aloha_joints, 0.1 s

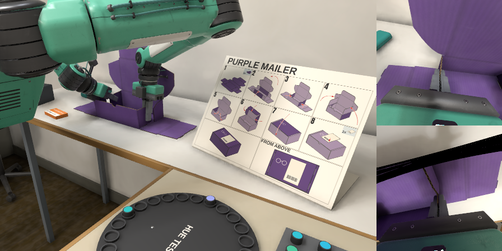R joints 98 28 -117 106 98 -68 73, 510 -101 35, -11 0 -99, 0 -100 0, 2. L joints 91 32 -125 128 13 -83 118, 550 125 54, 83 0 -56, 1 -100 0, 2. Torso joints 649. Base. Camera -167 -783 398, 74 55 -38, 59 -80 1
[1.593, 0.563, -2.178, 2.233, 0.230, -1.457, 2.067, 0.02, 1.718, 0.490, -2.040, 1.848, 1.708, -1.183, 1.273, 0.02, 0.649, 0.000, 0.000, 0.000]

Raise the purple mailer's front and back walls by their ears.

[1.559, 0.630, -2.180, 2.248, 0.136, -1.452, 2.039, 0.00, 1.712, 0.429, -2.040, 1.803, 1.752, -1.186, 1.284, 0.00, 0.648, 0.000, 0.000, 0.000]
